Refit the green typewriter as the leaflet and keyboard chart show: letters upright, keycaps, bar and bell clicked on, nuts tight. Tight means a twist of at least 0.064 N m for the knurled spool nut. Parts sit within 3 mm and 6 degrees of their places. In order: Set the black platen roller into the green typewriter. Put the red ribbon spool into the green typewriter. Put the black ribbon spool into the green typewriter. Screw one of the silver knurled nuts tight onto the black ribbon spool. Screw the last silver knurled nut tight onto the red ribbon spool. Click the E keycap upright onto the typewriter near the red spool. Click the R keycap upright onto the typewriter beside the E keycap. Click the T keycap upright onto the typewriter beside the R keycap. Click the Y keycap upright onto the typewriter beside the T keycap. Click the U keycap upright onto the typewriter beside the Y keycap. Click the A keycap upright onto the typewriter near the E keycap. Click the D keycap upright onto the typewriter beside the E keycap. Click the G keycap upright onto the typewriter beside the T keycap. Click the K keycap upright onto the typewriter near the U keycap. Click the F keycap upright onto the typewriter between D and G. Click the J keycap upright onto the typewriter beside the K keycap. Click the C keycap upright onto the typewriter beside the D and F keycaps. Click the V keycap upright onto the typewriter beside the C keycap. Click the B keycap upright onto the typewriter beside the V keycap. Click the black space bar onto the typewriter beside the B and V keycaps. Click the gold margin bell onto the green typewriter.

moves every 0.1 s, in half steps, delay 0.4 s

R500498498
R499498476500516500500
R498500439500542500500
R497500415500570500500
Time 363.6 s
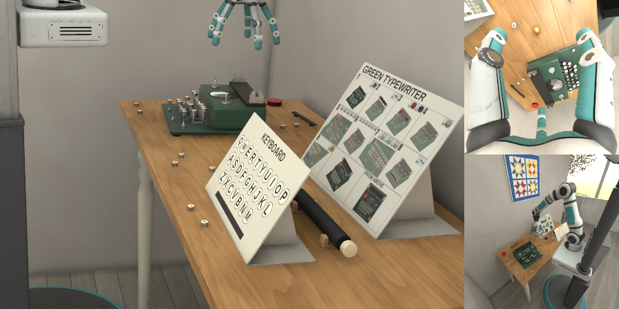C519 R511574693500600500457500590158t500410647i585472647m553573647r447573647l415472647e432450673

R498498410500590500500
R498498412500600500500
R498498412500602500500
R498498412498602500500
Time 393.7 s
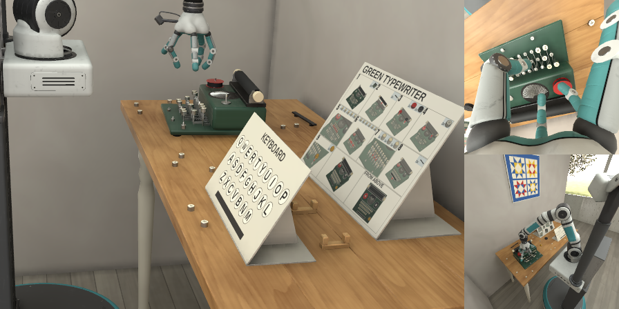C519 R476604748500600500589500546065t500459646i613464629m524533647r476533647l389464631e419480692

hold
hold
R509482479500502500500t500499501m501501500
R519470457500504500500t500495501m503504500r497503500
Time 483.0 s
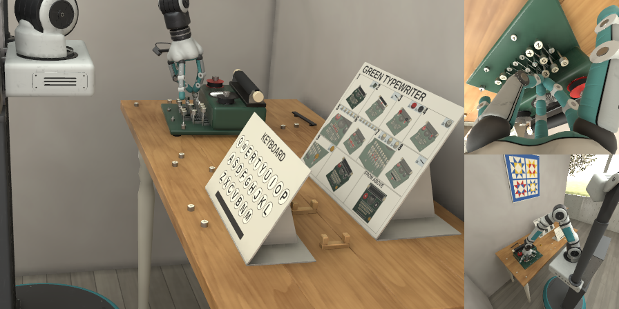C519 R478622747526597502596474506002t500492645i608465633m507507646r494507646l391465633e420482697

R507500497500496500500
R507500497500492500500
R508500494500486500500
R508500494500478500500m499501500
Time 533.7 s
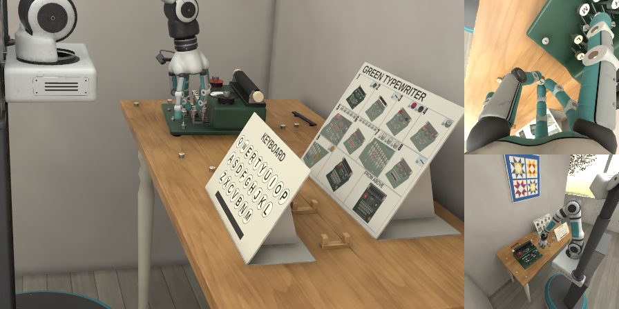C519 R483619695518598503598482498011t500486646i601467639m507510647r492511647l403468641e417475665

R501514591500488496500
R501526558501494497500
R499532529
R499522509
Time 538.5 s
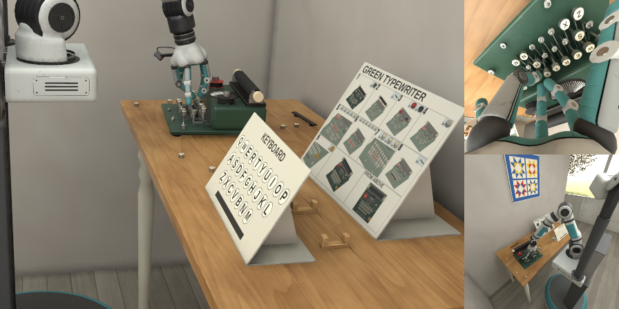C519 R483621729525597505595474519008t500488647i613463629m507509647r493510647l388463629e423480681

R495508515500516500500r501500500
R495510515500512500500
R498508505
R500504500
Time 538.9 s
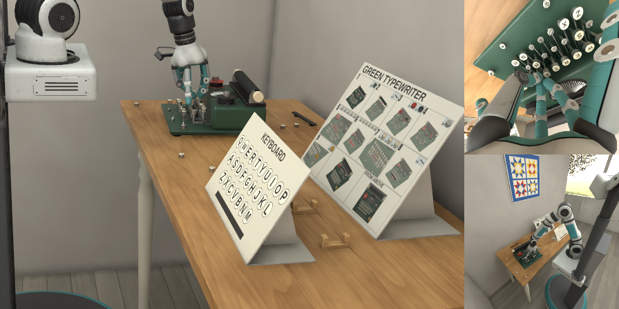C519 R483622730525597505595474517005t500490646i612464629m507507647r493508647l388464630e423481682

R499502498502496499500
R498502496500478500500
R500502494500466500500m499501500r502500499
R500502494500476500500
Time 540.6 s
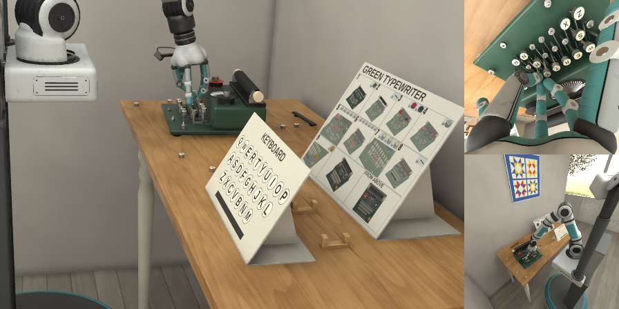C519 R483621729525597505595474519005t500490647i613463629m507508647r493508647l388464630e423480682

R498504501
R499502498500498500500
R500502496500488500500
R500502496500480500500
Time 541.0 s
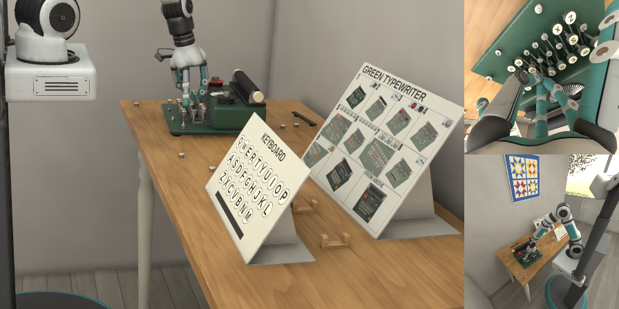C519 R482623732526597504596474514005t500490647i613463629m507508647r493508647l388464630e424482684

R498500494500484500500r502500499
R498500496
R499498498m498500499
R500494496500502500500r502500499
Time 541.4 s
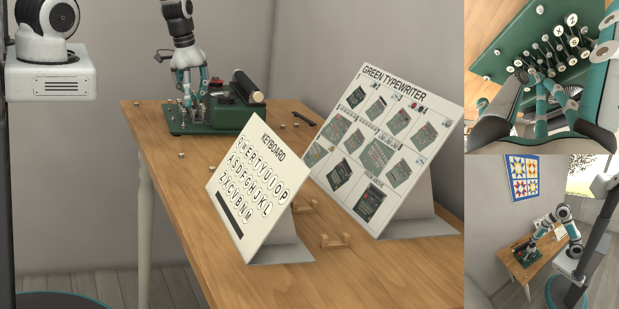C519 R482624732526596505595474519005t500490647i613463629m507508647r493508647l388464630e424482684

R501486487500506500500
R502482480500510500500r501500500
R502486484500508500500m499500500
hold
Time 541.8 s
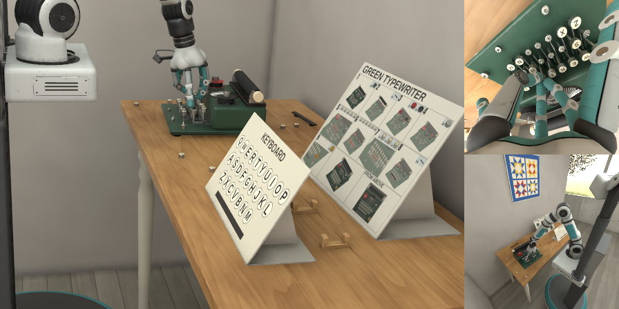C519 R482624732525596506594474524005t500490647i613463629m507508647r493508647l388464630e424482684

hold
hold
R496504506
R495512515
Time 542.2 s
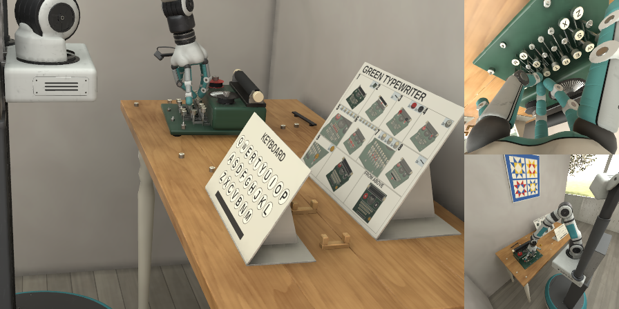C519 R483621729526597505595474519005t500490647i613463629m507509647r493508647l388464630e423480681

R495512515
R496508506
R497506499
R498508496
R498512496
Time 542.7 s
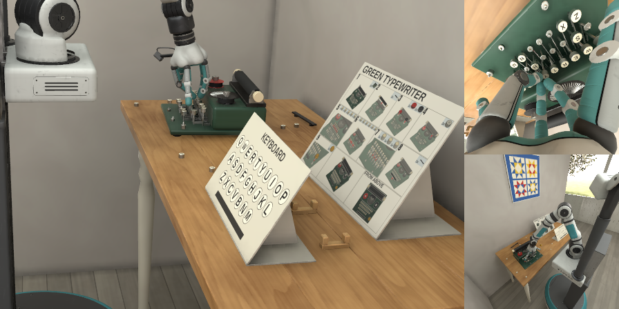C519 R482623731526597505595474519006t500490647i613463629m507509647r493508647l388464630e423481683

R498514496
R498514496m498499499
Rr502500500
R497504497r503500500
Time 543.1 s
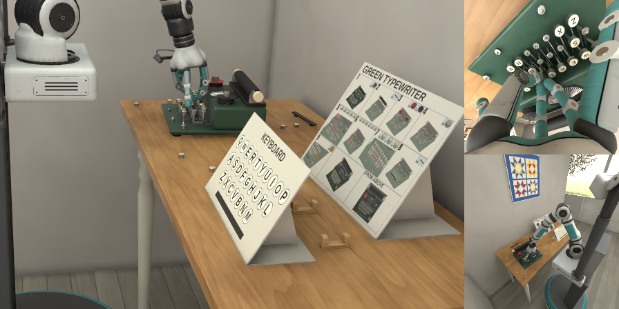C519 R482624732526596505595474519006t500490647i613463629m507509647r493508647l388464630e424482685

R498492494
R500486485
R503482477
R503486481m499500500r501500500
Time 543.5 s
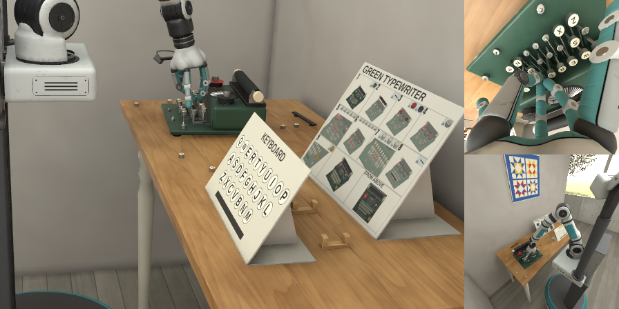C519 R483624733527596505594473519005t500490647i613463629m507508647r493508647l388464630e424482685

hold
hold
Rr501500499
R499494498t500499500m499501499r500501499
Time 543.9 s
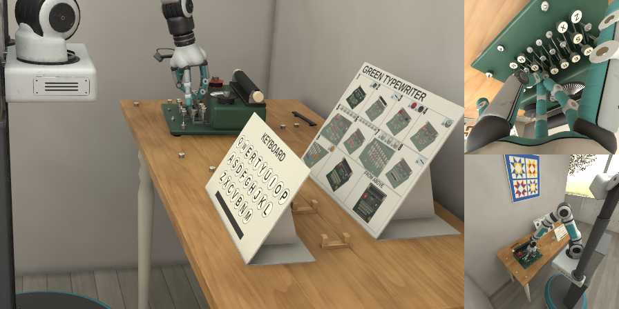C519 R483622730526597505595474519005t500490647i613463629m507508647r494508647l388464630e423481682

R510476498498494501500t500495500m501503499r498504499
R523458499496484502500t500492500m504506500r496507500
R542454502492464501500t500490500m506508500r494509500
R555458503486446502500t500489500m507510500r493509500
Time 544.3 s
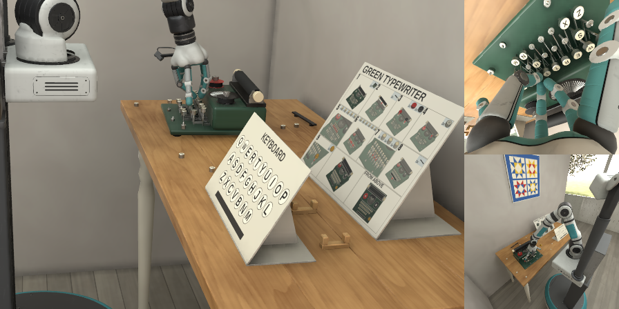C519 R483622730526597505595474519006t500490647i613463629m507509647r493508647l388464630e423481682

R562462504484436503500m505507500r495507500
R562466504484430503500
R562470502483426501500
R564472503483424501500
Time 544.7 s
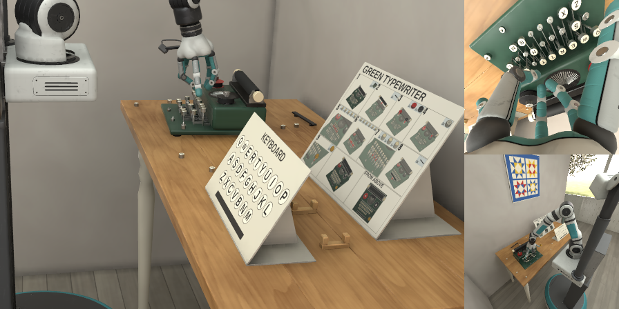C519 R488615730524597505591475533018t500482647i613463629m510513647r490514646l388464630e422479679

R565474505484422503500
R569474504484418503500
R571476503486416502500
R573480504486416504500
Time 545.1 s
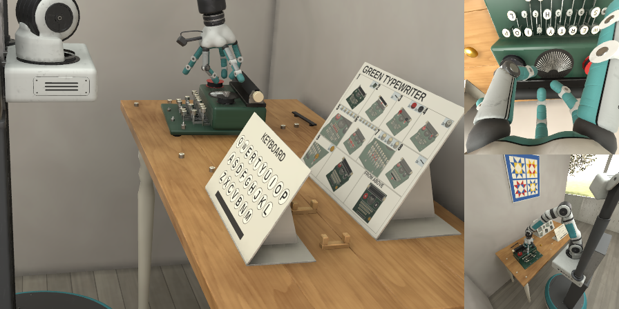C519 R502607731520598504563484576034t500475647i613463629m515520647r485520646l388464630e427481679

R576488505486414504500
R578496504488412503500
R575512503488410503500
R571528505489406505500
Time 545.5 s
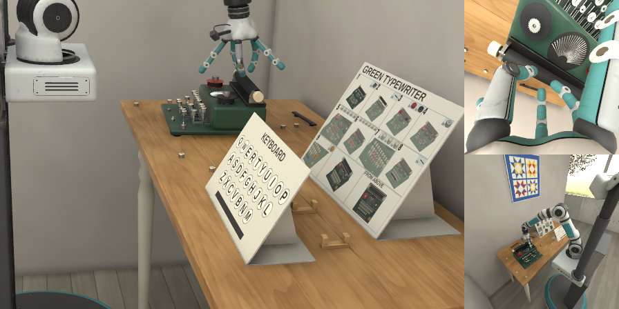C519 R517602732515599503508495600035t500475647i613463629m515520647r485521646l388464630e436486682

R562548504491404504500
R551562502493404505500
R535574500495402504500
R523582499495402504500
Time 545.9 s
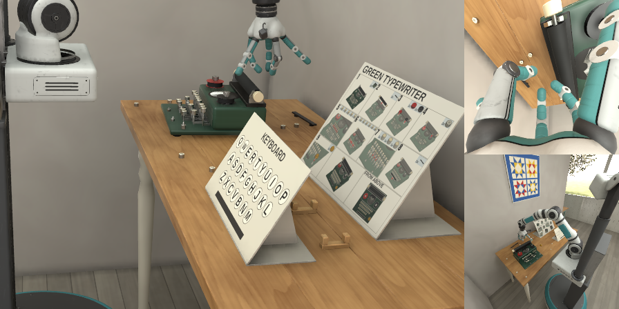C519 R533602734510600502446504584035t500475647i613463629m515520647r485521646l388464630e448495686

R513584499497414503500
R506584500498428505500
R501570497499454503500
R499554498500478500500
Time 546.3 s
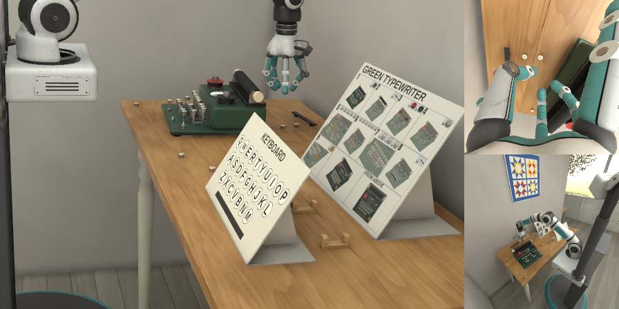C519 R545615735504600501404503526035t500475647i613463629m515520647r485521646l388464630e461510690

R497528499
R497510499502498499500
hold
hold
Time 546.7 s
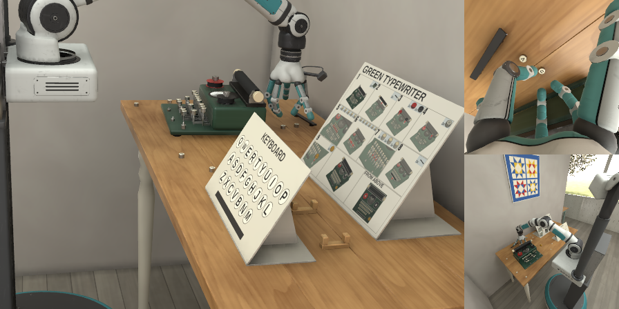C519 R547633735499600499403499474035t500475647i613463629m515520647r485521646l388464630e467522693

hold
R497510497500498500500
R497524497500494500500
R497522497
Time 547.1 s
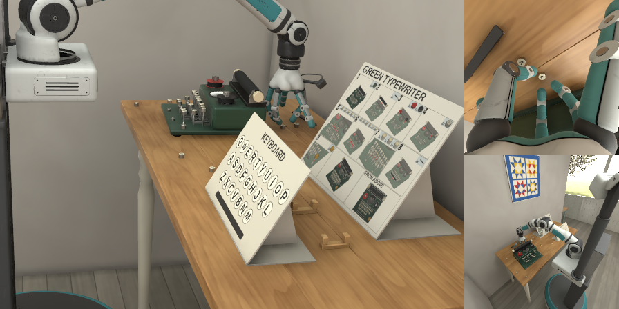C519 R547637735500600500405500470035t500475647i613463629m515520647r485521646l388464630e468524693

R499510498
hold
hold
Rt500502500m499499500r501499500
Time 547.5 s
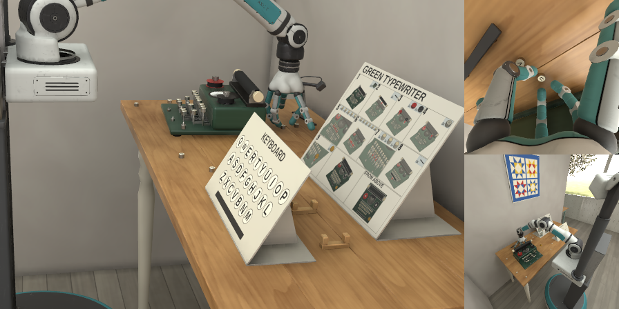C519 R546640735500600500405500468035t500475647i613463629m515520647r485521646l388464630e469526693

Rt500505500m497496500r503496500
Rt500508500m495493500r505493500
Rt500510500m493491500r506491500
Rt500507500m496495500r504495500
Rt500504498i499501501m497497498r502497498l501500500
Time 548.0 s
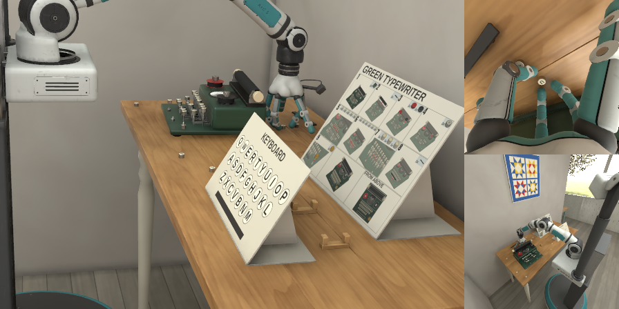C519 R547642735500600500405500468034t500475647i613463629m515520647r485521646l388464630e469527694

Rt500505498i496502504m497496498r503496498l503501503
Ri494502505l504501504
R497498497t500503499i494502505m499498499r502498499
Rt500502499m499498499
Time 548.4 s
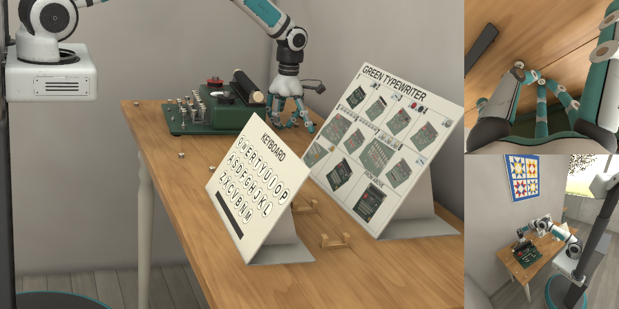C519 R547641735500600500405500468015t500485647i613463629m509513647r490513647l388464630e469527694

Ri496501503
R499498498i496501503r501498499l501500501
hold
R499494498
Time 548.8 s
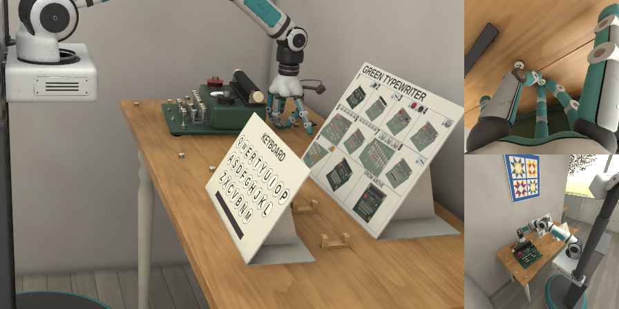C519 R546642735500600500405500468012t500487646i607465634m508511646r492512646l393465635e469526694

R499470498i498501501m498498499
R499440498
R495406498t500503499i498501501
R488386497
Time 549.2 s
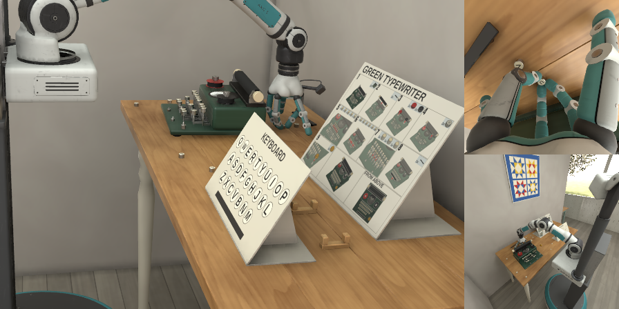C519 R546642735500600500405500468012t500487646i603466637m508511646r492512646l394465635e469526694

R472376495r502497499
R453382492t500503498i498501501l501501501
R424402489500504500500m498497498
R403430487500514500500i498501501r502497498
